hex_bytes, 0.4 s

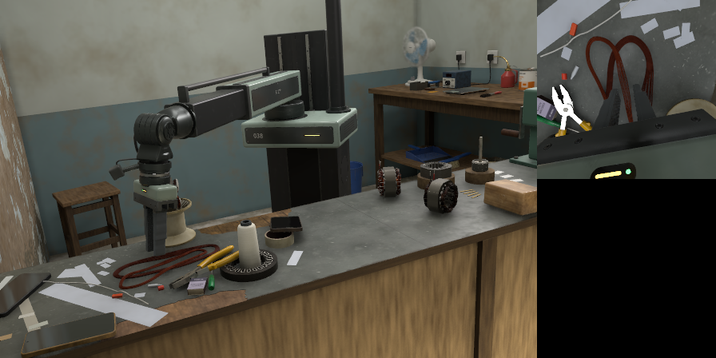R -283 412 972, -12 99 -10, -65 -1 76, 24. Camera 454, -2 28 96, 100 9 0

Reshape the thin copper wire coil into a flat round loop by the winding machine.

8147FB8078007A180EC7A
